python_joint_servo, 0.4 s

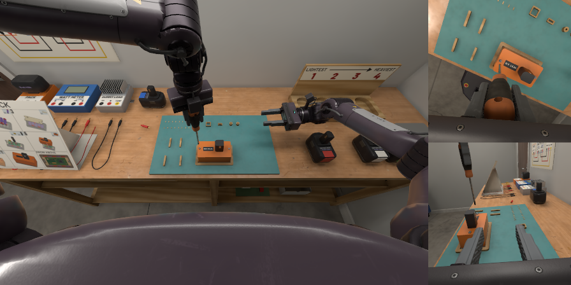R joints 62 53 -85 61 -40 75 -153, 547 -213 1037, 0 99 -11, 100 0 0, 46. L joints 126 21 -115 105 -70 29 13, 451 60 1143, 0 0 -100, 36 -93 0, 33. Torso joints 833. Base. Head 0 58. Camera 126 -2 1529, 53 0 -85, 0 -100 0
right.servo_j([1.089, 0.918, -1.478, 1.068, -0.693, 1.317, -2.666])
right.gripper.move(0.046)
left.servo_j([2.191, 0.359, -2.006, 1.831, -1.230, 0.502, 0.230])
left.gripper.move(0.033)
torso.move(0.833)
base.move(0.000, 0.000, 0.000)
head.move(-0.003, 1.012)

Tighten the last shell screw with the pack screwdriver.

right.servo_j([1.088, 0.920, -1.477, 1.071, -0.693, 1.316, -2.666])
left.servo_j([2.173, 0.361, -1.994, 1.834, -1.239, 0.484, 1.048])
left.gripper.move(0.024)
head.move(-0.006, 1.011)
